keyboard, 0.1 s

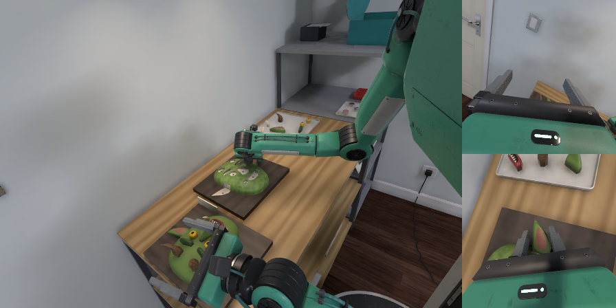R 20 647 876, 16 80 58, 96 1 -28, 41. L -160 403 275, -89 7 44, 42 -23 88, 110. Base. Camera 688, -7 57 82, 99 13 0

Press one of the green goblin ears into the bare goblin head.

R> z3
